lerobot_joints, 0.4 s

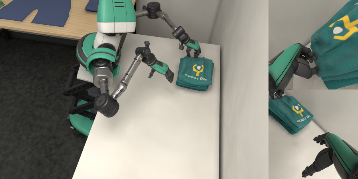R joints 116 83 -64 141 86 -91 57, 420 -232 170, 0 0 -100, 100 0 0, 96, tips 15 -12 123, 21 106 124, 4 106 125, -12 107 122, -28 101 104. L joints 110 30 -84 97 54 -86 63, 633 64 82, 5 13 -99, -100 1 -5, 20, tips 15 -30 124, 21 -64 125, 4 -65 125, -13 -65 121, -28 -67 109. Torso joints 118. Base. Camera 349 -1288 1268, -5 65 -75, 100 7 0
{"right_j1.pos": 116.4, "right_j2.pos": 82.5, "right_j3.pos": -64.2, "right_j4.pos": 140.6, "right_j5.pos": 86.2, "right_j6.pos": -91.4, "right_j7.pos": 57.2, "right_grip.pos": 100, "right_thumb_x.pos": 14.9, "right_thumb_y.pos": -12.1, "right_thumb_z.pos": 123.0, "right_index_x.pos": 21.1, "right_index_y.pos": 105.9, "right_index_z.pos": 124.1, "right_middle_x.pos": 3.9, "right_middle_y.pos": 106.3, "right_middle_z.pos": 125.3, "right_ring_x.pos": -12.4, "right_ring_y.pos": 106.7, "right_ring_z.pos": 121.9, "right_little_x.pos": -27.5, "right_little_y.pos": 101.3, "right_little_z.pos": 103.9, "left_j1.pos": 110.2, "left_j2.pos": 30.2, "left_j3.pos": -84.3, "left_j4.pos": 96.7, "left_j5.pos": 53.9, "left_j6.pos": -85.6, "left_j7.pos": 62.8, "left_grip.pos": 21, "left_thumb_x.pos": 15.0, "left_thumb_y.pos": -29.9, "left_thumb_z.pos": 124.2, "left_index_x.pos": 21.3, "left_index_y.pos": -64.5, "left_index_z.pos": 125.2, "left_middle_x.pos": 3.9, "left_middle_y.pos": -64.7, "left_middle_z.pos": 125.1, "left_ring_x.pos": -12.7, "left_ring_y.pos": -65.0, "left_ring_z.pos": 121.4, "left_little_x.pos": -27.8, "left_little_y.pos": -67.1, "left_little_z.pos": 109.3, "t1.pos": 117.8, "forward.pos": 0.0, "left.pos": 0.0, "turn_left.pos": 0.0}

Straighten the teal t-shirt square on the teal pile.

{"right_j1.pos": 116.4, "right_j2.pos": 82.5, "right_j3.pos": -64.2, "right_j4.pos": 140.6, "right_j5.pos": 86.2, "right_j6.pos": -91.4, "right_j7.pos": 57.2, "right_grip.pos": 100, "right_thumb_x.pos": 14.9, "right_thumb_y.pos": -12.2, "right_thumb_z.pos": 123.3, "right_index_x.pos": 20.6, "right_index_y.pos": 105.8, "right_index_z.pos": 124.6, "right_middle_x.pos": 3.9, "right_middle_y.pos": 106.5, "right_middle_z.pos": 125.3, "right_ring_x.pos": -12.4, "right_ring_y.pos": 106.8, "right_ring_z.pos": 121.8, "right_little_x.pos": -28.2, "right_little_y.pos": 104.3, "right_little_z.pos": 102.0, "left_j1.pos": 109.9, "left_j2.pos": 30.1, "left_j3.pos": -84.4, "left_j4.pos": 96.7, "left_j5.pos": 53.7, "left_j6.pos": -85.8, "left_j7.pos": 63.3, "left_grip.pos": 22, "left_thumb_x.pos": 15.1, "left_thumb_y.pos": -29.6, "left_thumb_z.pos": 124.3, "left_index_x.pos": 21.3, "left_index_y.pos": -64.6, "left_index_z.pos": 125.2, "left_middle_x.pos": 3.9, "left_middle_y.pos": -64.8, "left_middle_z.pos": 125.1, "left_ring_x.pos": -12.7, "left_ring_y.pos": -64.9, "left_ring_z.pos": 121.5, "left_little_x.pos": -27.7, "left_little_y.pos": -67.3, "left_little_z.pos": 109.3, "t1.pos": 117.8, "forward.pos": 0.0, "left.pos": 0.0, "turn_left.pos": 0.0}
